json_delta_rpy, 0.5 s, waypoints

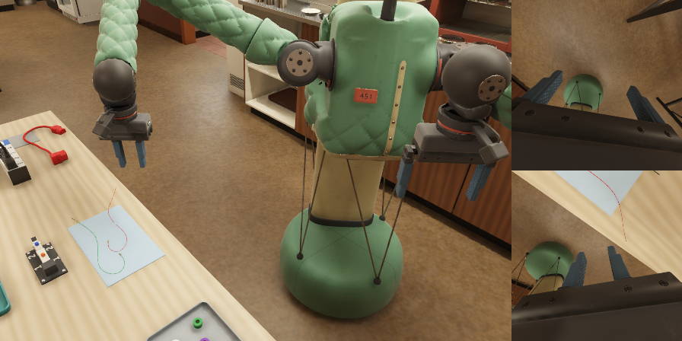R 483 -647 105, -1 0 -100, 5 -100 0, 37. L 694 -21 218, 0 0 -100, 0 -100 0, 110. Camera 1252 -299 644, -81 -5 -58, -7 100 0

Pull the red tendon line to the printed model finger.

{"right": {"position": {"x": 28.9, "y": -57.3, "z": -54.1}, "rotation": {"roll": 0.0, "pitch": -0.2, "yaw": 3.2}, "grip": 0.30}, "left": {"position": {"x": 0.0, "y": 0.2, "z": 0.0}, "rotation": {"roll": -0.1, "pitch": -0.1, "yaw": 0.0}}}
